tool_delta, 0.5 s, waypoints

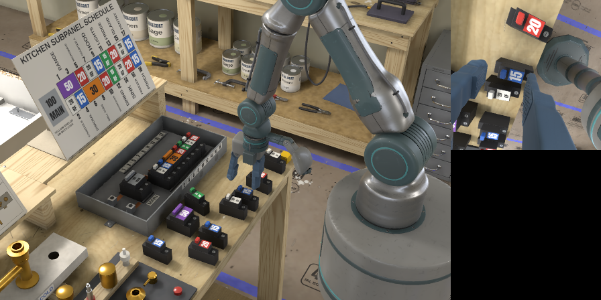R 76 1114 1269, 0 100 0, 89 0 -45, 57. Base. Camera 2065, 0 62 79, 100 0 0

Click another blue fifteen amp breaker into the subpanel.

R502497539 B500500500
